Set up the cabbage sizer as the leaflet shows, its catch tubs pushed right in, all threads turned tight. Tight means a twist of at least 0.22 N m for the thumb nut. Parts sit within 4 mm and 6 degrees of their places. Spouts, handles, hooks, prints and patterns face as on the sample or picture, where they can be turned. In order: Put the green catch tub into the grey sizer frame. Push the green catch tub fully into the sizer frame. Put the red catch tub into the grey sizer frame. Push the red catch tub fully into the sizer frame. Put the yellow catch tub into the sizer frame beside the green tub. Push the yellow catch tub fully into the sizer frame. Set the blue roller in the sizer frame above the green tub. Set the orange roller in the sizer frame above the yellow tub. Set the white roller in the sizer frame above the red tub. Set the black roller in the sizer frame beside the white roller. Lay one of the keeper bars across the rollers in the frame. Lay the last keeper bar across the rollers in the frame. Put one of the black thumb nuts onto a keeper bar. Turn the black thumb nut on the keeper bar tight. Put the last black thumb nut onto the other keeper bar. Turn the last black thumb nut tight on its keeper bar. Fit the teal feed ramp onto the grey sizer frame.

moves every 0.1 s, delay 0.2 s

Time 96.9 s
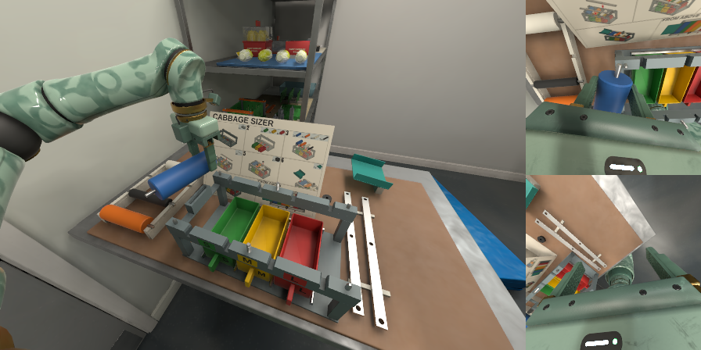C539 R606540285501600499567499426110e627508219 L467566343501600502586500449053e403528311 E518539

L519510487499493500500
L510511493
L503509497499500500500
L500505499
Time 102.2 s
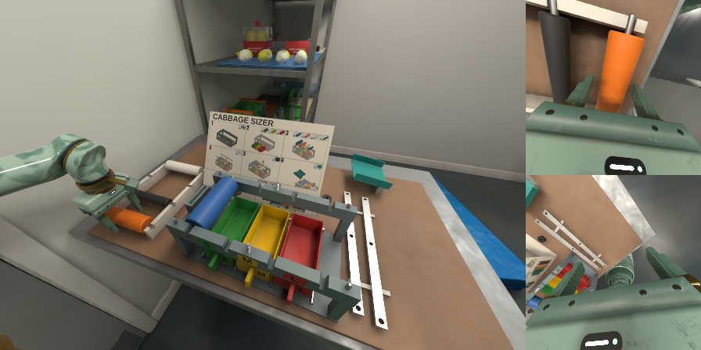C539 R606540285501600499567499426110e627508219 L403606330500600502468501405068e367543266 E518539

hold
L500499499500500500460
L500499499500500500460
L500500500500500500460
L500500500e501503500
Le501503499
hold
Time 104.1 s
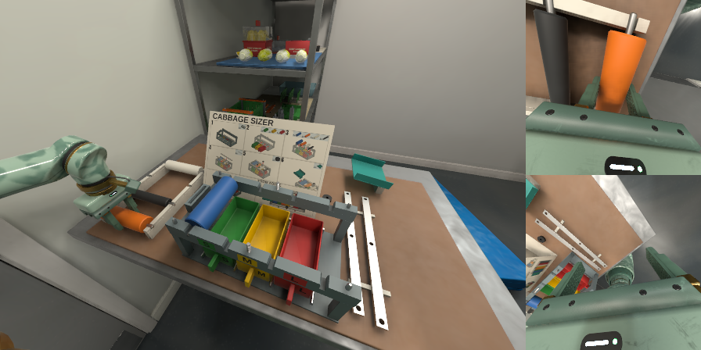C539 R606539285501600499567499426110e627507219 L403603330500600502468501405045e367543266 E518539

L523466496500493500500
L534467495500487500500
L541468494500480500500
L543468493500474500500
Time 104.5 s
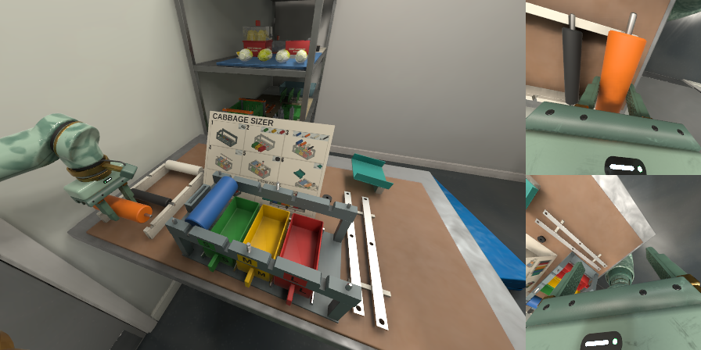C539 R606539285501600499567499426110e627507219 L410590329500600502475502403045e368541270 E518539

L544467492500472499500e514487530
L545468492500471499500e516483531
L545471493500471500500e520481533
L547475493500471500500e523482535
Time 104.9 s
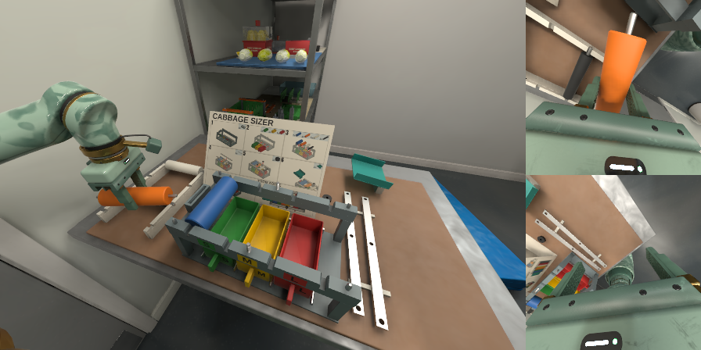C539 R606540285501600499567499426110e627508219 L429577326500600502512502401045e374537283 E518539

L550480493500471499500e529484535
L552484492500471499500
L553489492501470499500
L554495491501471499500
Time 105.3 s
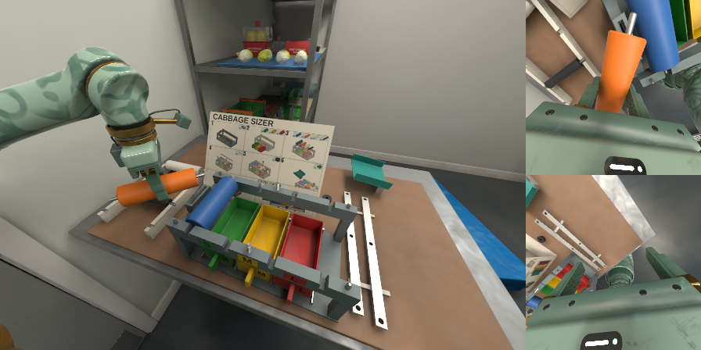C539 R606540285501600499567499426110e627508219 L450567323500600501553501415045e386529298 E518539

L554501492500471499500
L554504493500472499500
L553505492500477499500
L548506492500484499500
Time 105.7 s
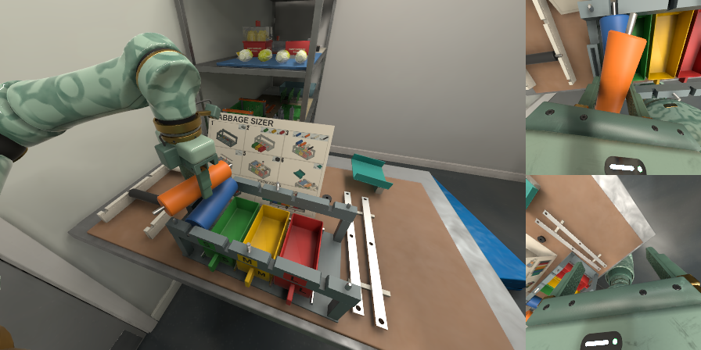C539 R606540285501600499567499426110e627508219 L473566319500600502584501446045e405528312 E518539

L535510494500491499500
L521514497
L510513499
L503509499
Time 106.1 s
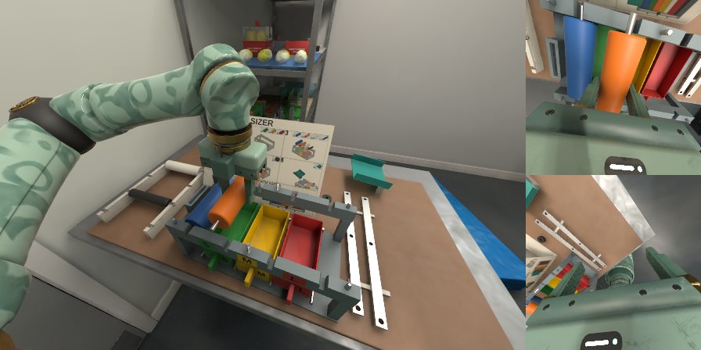C539 R606540285501600499567499426110e626508219 L490569316500600501593500464045e420531319 E518539

L500505499
L500502500
hold
hold
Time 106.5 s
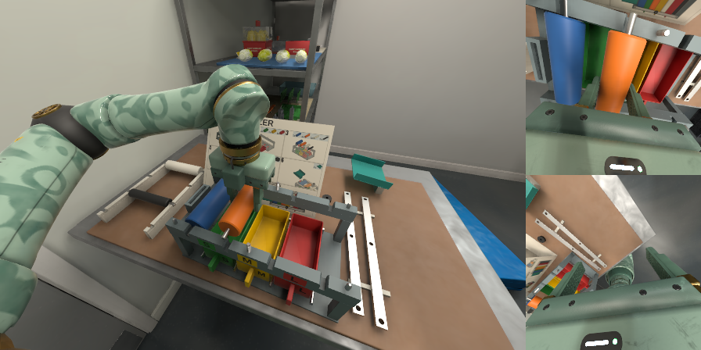C539 R606540285501600499567499426110e627508219 L492573316501600501593500464045e421533319 E518539

hold
L500504499499500501500
L500509498
L500513499499501500500
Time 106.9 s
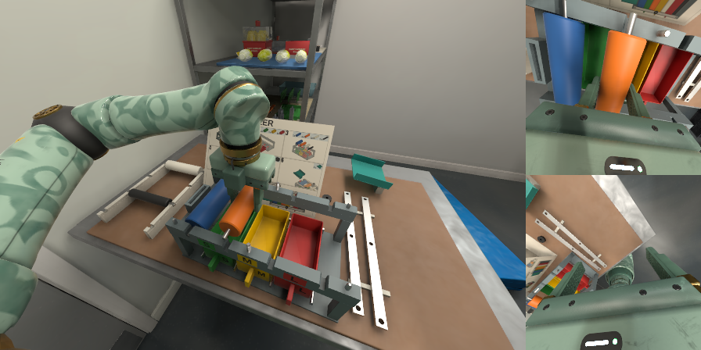C539 R606540285501600499567499426110e627508219 L492575316500600500593500464045e421533319 E518539

L500514499
L499515499
L499514499
L500510500
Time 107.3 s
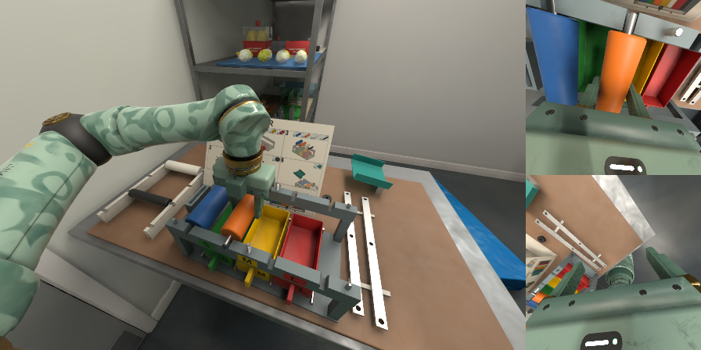C539 R606540285501600499567499426110e627508219 L492581316500600500593500463045e420537320 E518539

L500506500500500500515
hold
hold
hold
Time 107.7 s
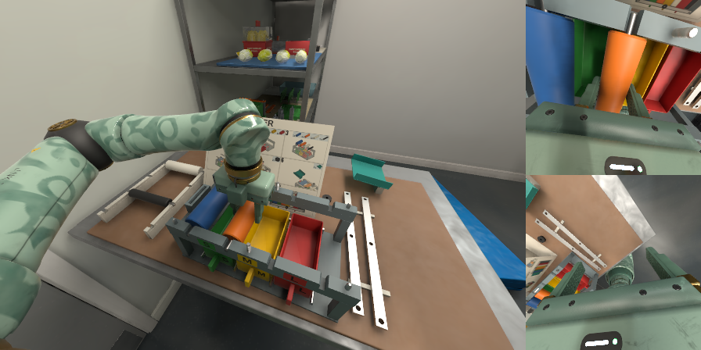C539 R606540285501600499567499426110e627508219 L492584316500600500593500464060e420539320 E518539

hold
hold
L500491499
L500482500
L497474503
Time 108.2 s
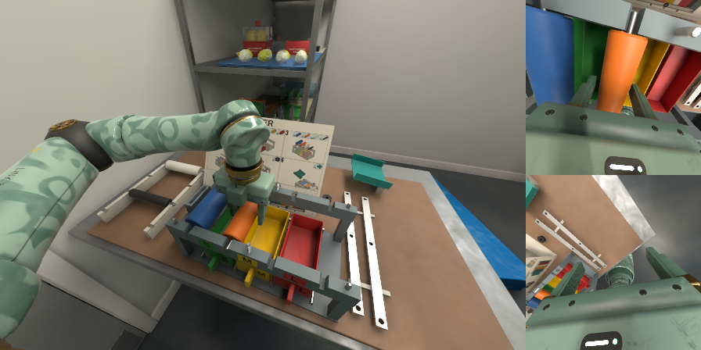C539 R606540285501600499567499426110e627508219 L492584316500600500593500464060e420539320 E518539

L492470507
L483475518
L474483528
L467488535
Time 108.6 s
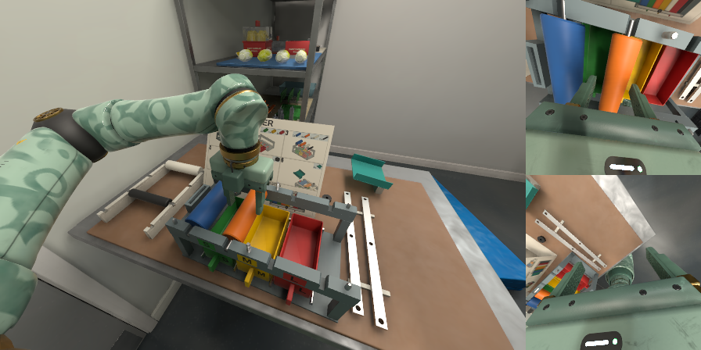C539 R606540285501600499567499426110e627508219 L490573319500600500593500463060e417531318 E518539

L465489537500499500500
L465489537500497501500
L465491537501493501500
L465495538501484500500
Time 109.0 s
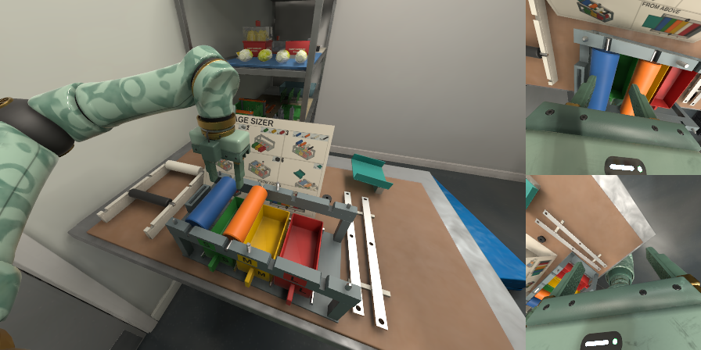C539 R606540285501600499567499426110e627508219 L476567334500600499593500465060e407528313 E518539

L464499539501475500500
L464504539501469501500
L465509538501467501500
L466515537501466501500
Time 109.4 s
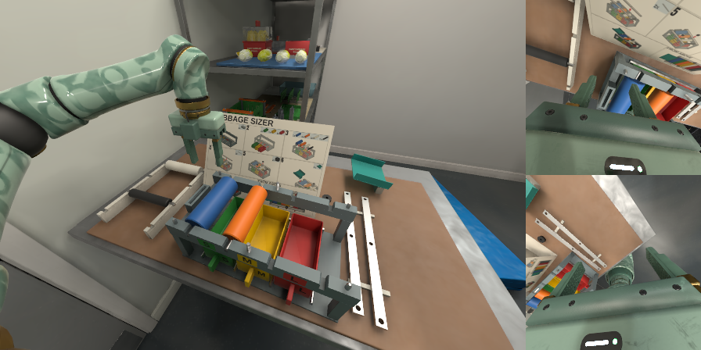C539 R606540285501600499567499426110e627508219 L459566353500600500600500497060e402528310 E518539

L466520536501466501500
L468524534501466500500
L469526534501467500500
L470528534501467501500
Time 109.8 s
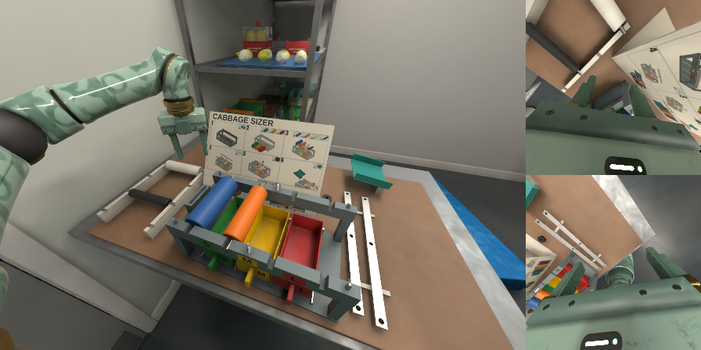C539 R606540285501600499567499426110e627508219 L446573366500600500592500540060e401533311 E518539

L470528533501467501500
L471526531501468501500
L474524529501471501500
L480519523501477501500
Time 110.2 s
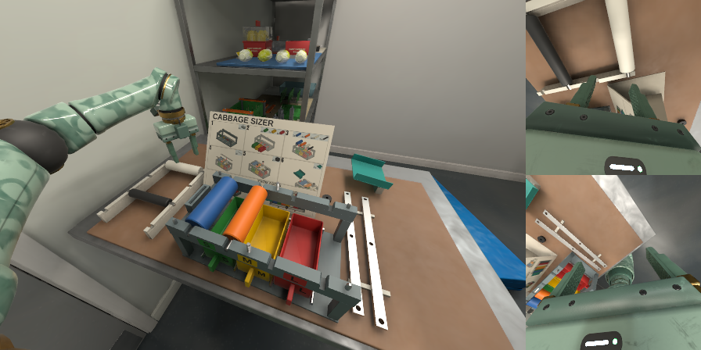C539 R606540285501600499567499426110e627508219 L432584381501600500562500578060e406538314 E518539

L487513516501483501500
L492508510501489501500
L495505506501494501500
hold
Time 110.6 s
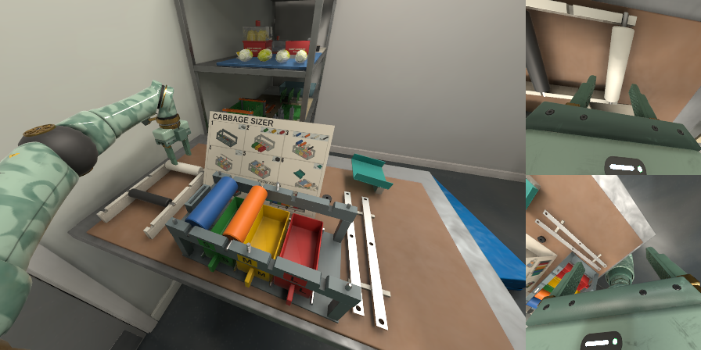C539 R606540285501600499567499426110e627508219 L424591389500600500535500594060e414541318 E518539

hold
hold
hold
L500506499
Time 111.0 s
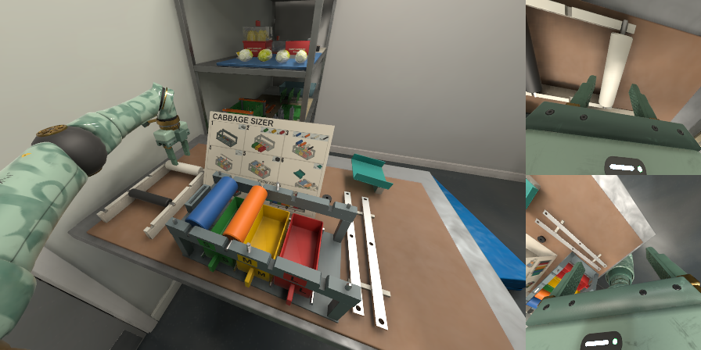C539 R606540285501600499567499426110e627508219 L423592390500600501532499595060e415541318 E518539

L500513499501500500500
L500519499
L499522499
L500520499
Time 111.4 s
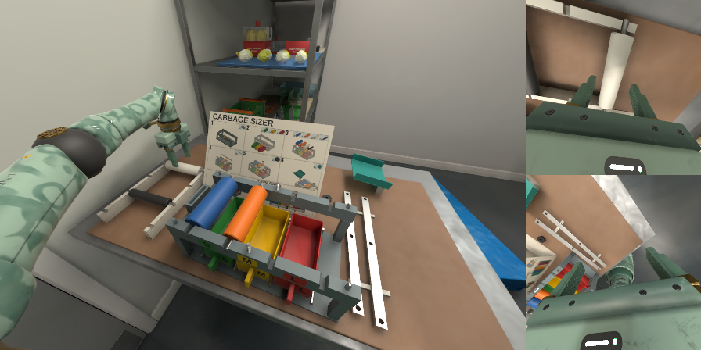C539 R606540285501600499567499426110e627508219 L423596390500600502532499595060e414544317 E518539

L500515499
L500510499
L500505499
hold
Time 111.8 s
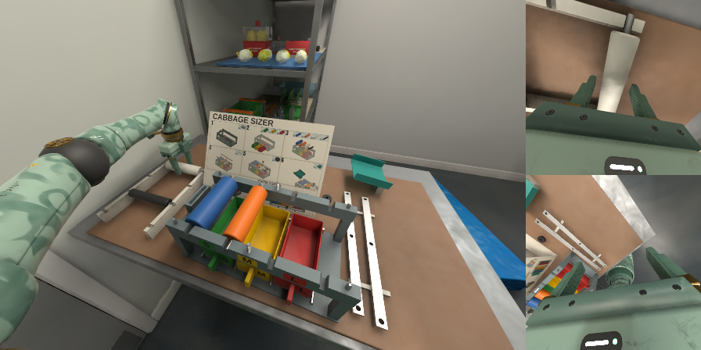C539 R606540285501600499567499426110e627508219 L423604390500600502532499595060e414548317 E518539

hold
L499500500500500500460
L499500500500500500460
L500500499500500500460
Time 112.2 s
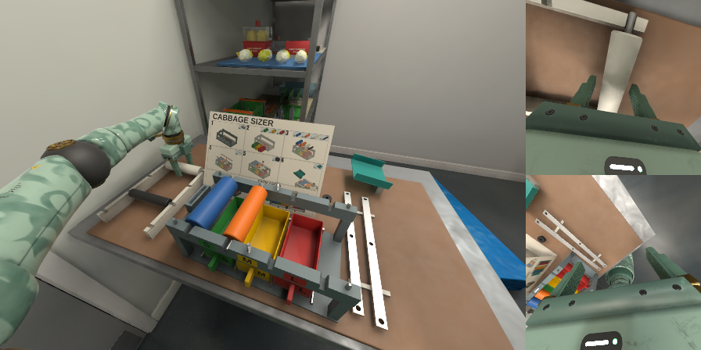C539 R606540285501600499567499426110e627508219 L423605390500600502532498595058e414548317 E518539

L500499499500500500490
L500499500500500500490
L500499500500500500490
hold
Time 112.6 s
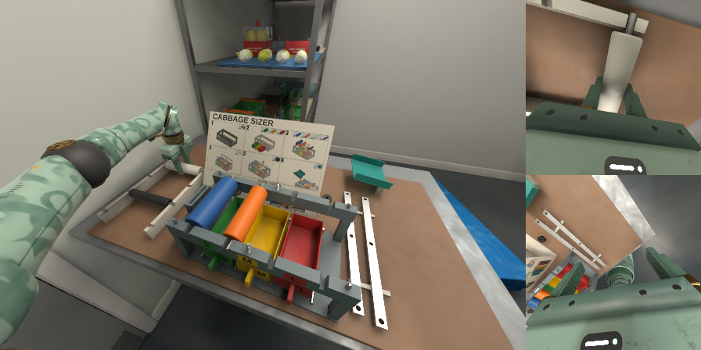C539 R606540285501600499567499426110e627508219 L423605390500600502532499595037e414548317 E518539

hold
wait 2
L500490500
L500480499
L499470498
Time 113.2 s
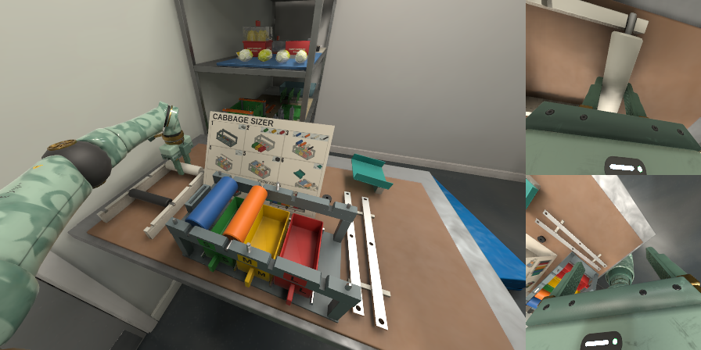C539 R606540285501600499567499426110e627508219 L423604390500600501532499595037e414547317 E518539

L498464494
L496456489
L495451483
L498449478
